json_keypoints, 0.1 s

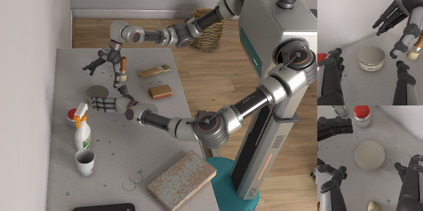R 719 -134 98, 34 39 -86, 74 -67 -1, 119, tips 0 -69 145, 23 98 133, 0 68 147, -23 98 133. L 703 -39 73, 62 -74 -27, -78 -62 -8, 126, tips 0 75 145, 23 -75 147, 0 -74 147, -23 -74 146. Base. Camera 783 1153 1193, -18 -70 -69, -98 15 10
{"right": {"points": [677.8, -180.9, 200.4, 666.8, -87.5, 98.6, 770.2, -180.3, 97.1], "thumb": [0.0, -69.0, 144.9], "index": [23.0, 97.8, 133.4], "middle": [0.0, 67.7, 146.9], "ring": [-23.0, 98.3, 133.0]}, "left": {"points": [628.7, 49.6, 106.0, 646.0, -84.5, 67.9, 759.7, 6.7, 79.0], "thumb": [0.0, 75.5, 145.0], "index": [23.0, -74.5, 146.7], "middle": [0.0, -74.0, 146.8], "ring": [-23.0, -73.7, 146.3]}, "base": [0.0, 0.0, 0.000]}

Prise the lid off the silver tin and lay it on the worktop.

{"right": {"points": [679.4, -176.1, 198.3, 667.7, -84.6, 94.5, 771.7, -177.9, 94.6], "thumb": [0.0, -69.6, 145.5], "index": [23.0, 102.5, 128.8], "middle": [0.0, 68.0, 146.8], "ring": [-23.0, 103.9, 127.3]}, "left": {"points": [632.1, 46.5, 103.7, 648.5, -87.8, 66.2, 762.8, 1.8, 78.4], "thumb": [0.0, 75.2, 145.1], "index": [23.0, -74.6, 146.6], "middle": [0.0, -74.0, 146.3]}, "base": [0.1, 0.1, 0.000]}
